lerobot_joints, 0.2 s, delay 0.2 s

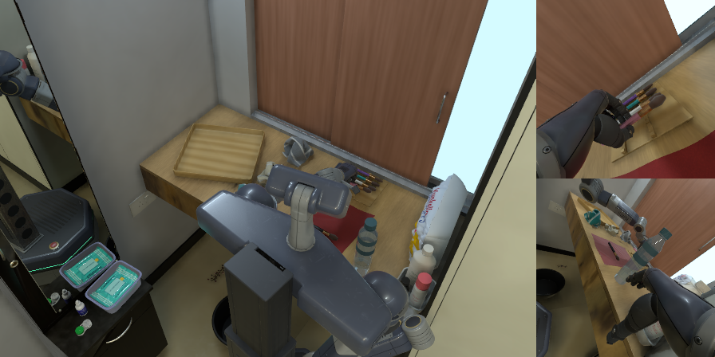R joints 25 -24 18 141 68 -108 -68, 248 -151 902, 18 25 -95, 54 78 31, 96, tips 15 -12 123, 21 106 124, 4 106 125, -13 107 122, -28 104 102. L joints 49 52 -79 81 13 -50 47, 652 255 854, 31 4 -95, -94 -11 -32, 10, tips 16 -36 123, 21 -61 125, 4 -61 125, -13 -59 122, -27 -59 109. Torso joints 554. Base. Camera -515 -427 2235, 50 49 -72, 69 -73 -1
{"right_j1.pos": 24.8, "right_j2.pos": -24.1, "right_j3.pos": 18.5, "right_j4.pos": 140.8, "right_j5.pos": 67.6, "right_j6.pos": -107.6, "right_j7.pos": -68.4, "right_grip.pos": 100, "right_thumb_x.pos": 14.9, "right_thumb_y.pos": -12.0, "right_thumb_z.pos": 123.1, "right_index_x.pos": 21.1, "right_index_y.pos": 105.6, "right_index_z.pos": 124.2, "right_middle_x.pos": 4.0, "right_middle_y.pos": 106.3, "right_middle_z.pos": 125.3, "right_ring_x.pos": -12.5, "right_ring_y.pos": 106.7, "right_ring_z.pos": 121.6, "right_little_x.pos": -28.1, "right_little_y.pos": 104.4, "right_little_z.pos": 102.2, "left_j1.pos": 49.1, "left_j2.pos": 51.5, "left_j3.pos": -78.7, "left_j4.pos": 81.5, "left_j5.pos": 12.8, "left_j6.pos": -49.6, "left_j7.pos": 47.0, "left_grip.pos": 11, "left_thumb_x.pos": 16.0, "left_thumb_y.pos": -35.8, "left_thumb_z.pos": 123.0, "left_index_x.pos": 20.6, "left_index_y.pos": -61.0, "left_index_z.pos": 124.7, "left_middle_x.pos": 4.5, "left_middle_y.pos": -60.9, "left_middle_z.pos": 124.5, "left_ring_x.pos": -12.6, "left_ring_y.pos": -59.2, "left_ring_z.pos": 121.5, "left_little_x.pos": -27.1, "left_little_y.pos": -59.5, "left_little_z.pos": 109.4, "t1.pos": 553.9, "forward.pos": 0.0, "left.pos": 0.0, "turn_left.pos": 0.0}

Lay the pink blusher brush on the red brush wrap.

{"right_j1.pos": 24.8, "right_j2.pos": -23.9, "right_j3.pos": 18.5, "right_j4.pos": 140.9, "right_j5.pos": 67.6, "right_j6.pos": -107.8, "right_j7.pos": -68.1, "right_grip.pos": 100, "right_thumb_x.pos": 14.9, "right_thumb_y.pos": -12.0, "right_thumb_z.pos": 123.1, "right_index_x.pos": 21.1, "right_index_y.pos": 105.6, "right_index_z.pos": 124.3, "right_middle_x.pos": 3.9, "right_middle_y.pos": 106.3, "right_middle_z.pos": 125.3, "right_ring_x.pos": -12.6, "right_ring_y.pos": 106.7, "right_ring_z.pos": 121.6, "right_little_x.pos": -28.2, "right_little_y.pos": 104.3, "right_little_z.pos": 102.2, "left_j1.pos": 61.1, "left_j2.pos": 46.1, "left_j3.pos": -85.2, "left_j4.pos": 96.8, "left_j5.pos": 9.8, "left_j6.pos": -54.4, "left_j7.pos": 45.8, "left_grip.pos": 0, "left_thumb_x.pos": 16.2, "left_thumb_y.pos": -42.3, "left_thumb_z.pos": 121.0, "left_index_x.pos": 21.2, "left_index_y.pos": -56.2, "left_index_z.pos": 123.7, "left_middle_x.pos": 4.5, "left_middle_y.pos": -59.4, "left_middle_z.pos": 123.5, "left_ring_x.pos": -12.1, "left_ring_y.pos": -57.6, "left_ring_z.pos": 120.6, "left_little_x.pos": -27.0, "left_little_y.pos": -59.5, "left_little_z.pos": 109.4, "t1.pos": 553.0, "forward.pos": 0.1, "left.pos": 0.0, "turn_left.pos": 0.0}
